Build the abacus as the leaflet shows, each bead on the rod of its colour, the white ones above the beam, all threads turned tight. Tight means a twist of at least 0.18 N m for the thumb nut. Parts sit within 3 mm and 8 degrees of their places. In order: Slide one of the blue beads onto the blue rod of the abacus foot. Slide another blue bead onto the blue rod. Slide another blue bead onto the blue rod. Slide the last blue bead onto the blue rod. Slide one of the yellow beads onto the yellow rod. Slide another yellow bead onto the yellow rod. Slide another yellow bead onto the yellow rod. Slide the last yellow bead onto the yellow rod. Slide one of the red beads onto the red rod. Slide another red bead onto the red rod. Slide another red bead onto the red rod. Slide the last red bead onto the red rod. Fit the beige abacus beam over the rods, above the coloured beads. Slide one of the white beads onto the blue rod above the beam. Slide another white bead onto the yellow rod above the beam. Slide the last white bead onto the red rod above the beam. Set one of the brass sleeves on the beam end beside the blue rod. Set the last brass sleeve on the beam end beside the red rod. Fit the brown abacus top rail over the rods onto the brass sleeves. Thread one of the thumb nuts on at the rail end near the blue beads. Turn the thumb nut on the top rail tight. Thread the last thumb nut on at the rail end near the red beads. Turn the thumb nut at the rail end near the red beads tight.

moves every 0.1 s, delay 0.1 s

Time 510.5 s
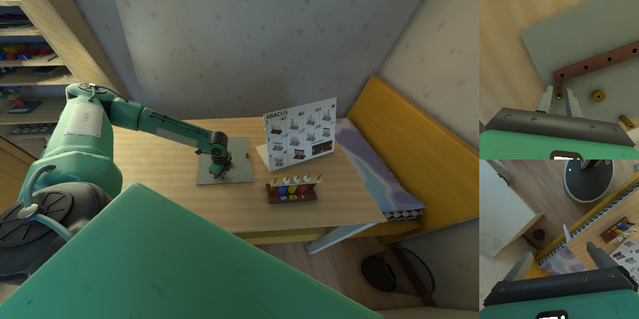C551 R630553254500600499411500546110e639516163 L482659353500600500546500589026e399564351 E527551

hold
hold
hold
hold
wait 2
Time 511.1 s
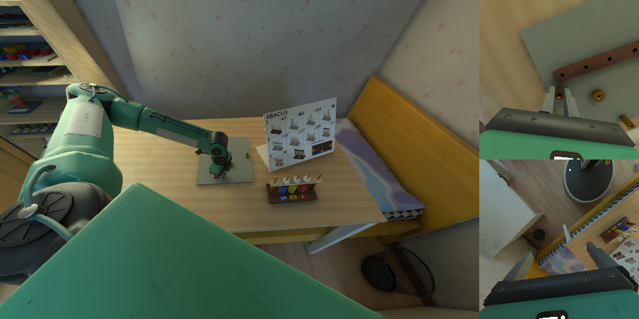C551 R630553254500600499411500546110e639516163 L482659353500600500546500589014e399564351 E527551

hold
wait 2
L499492500
L500481499
L504467498500499500500
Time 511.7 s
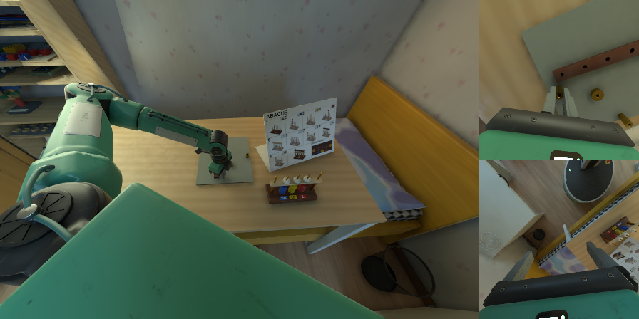C551 R630553254500600499411500546110e639516163 L482657353500600500546500589014e398563351 E527551

L510457496500497500500e502482502
L520455491500493500500
L530459488500489500500
L536464485500487500500
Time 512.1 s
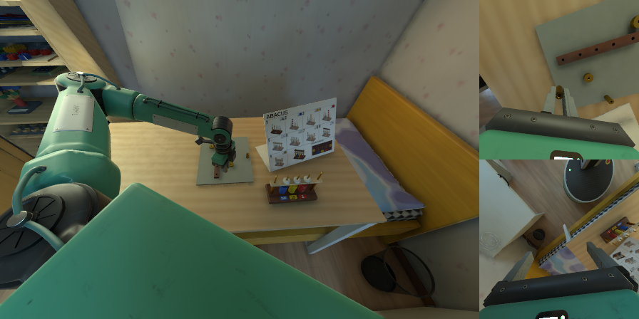C551 R630553254500600499411500546110e639516163 L489639351500600500539500592014e399557352 E527551

L540468484500486500500
L541470483500486500500e543485517
L542472482500486500500e546484515
L544474482500486499500e549487512
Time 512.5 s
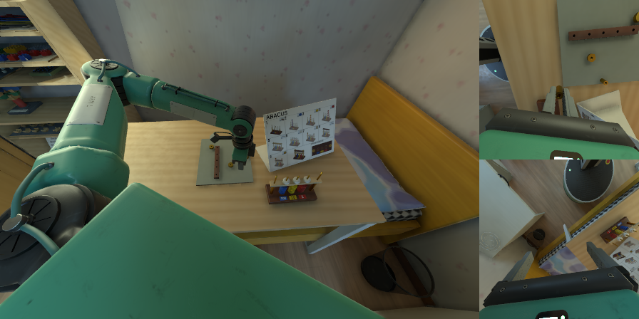C551 R630554254500600499411500546110e639517163 L506626344500600500518500598014e415552358 E527551

L544478482500486500500e550490510
L544482483500487500500e550491508
L541491483500488499500e547495505
L534500486500492499500
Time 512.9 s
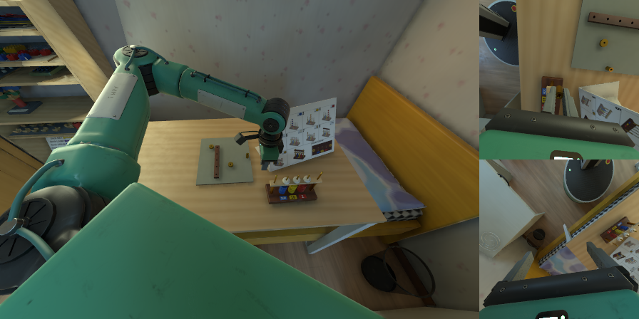C551 R630553254500600499411500546110e639516163 L526617336499600500498500600014e436546363 E527551

L525506489
L514508493500499499500
L505507497
L501504499
